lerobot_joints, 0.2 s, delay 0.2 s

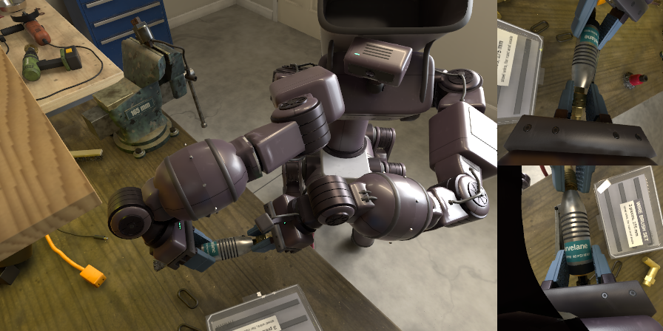R joints 160 25 115 74 -101 -115 10, 800 -391 107, -3 59 -81, 93 32 20, 38. L joints 129 17 -46 69 -103 69 8, 766 -281 114, 10 -73 -68, -92 -32 21, 22. Torso joints 36. Camera 1115 -233 711, -67 -11 -73, -10 99 -6
{"right_j1.pos": 159.8, "right_j2.pos": 25.2, "right_j3.pos": 115.5, "right_j4.pos": 74.0, "right_j5.pos": -100.7, "right_j6.pos": -114.9, "right_j7.pos": 10.1, "right_grip.pos": 41, "left_j1.pos": 129.3, "left_j2.pos": 17.2, "left_j3.pos": -46.1, "left_j4.pos": 68.7, "left_j5.pos": -102.7, "left_j6.pos": 69.3, "left_j7.pos": 7.8, "left_grip.pos": 24, "t1.pos": 35.7}

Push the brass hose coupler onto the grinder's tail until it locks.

{"right_j1.pos": 160.1, "right_j2.pos": 24.0, "right_j3.pos": 116.1, "right_j4.pos": 75.2, "right_j5.pos": -100.8, "right_j6.pos": -115.7, "right_j7.pos": 9.4, "right_grip.pos": 30, "left_j1.pos": 128.9, "left_j2.pos": 17.3, "left_j3.pos": -46.2, "left_j4.pos": 69.5, "left_j5.pos": -103.8, "left_j6.pos": 67.9, "left_j7.pos": 9.2, "left_grip.pos": 1, "t1.pos": 36.0}
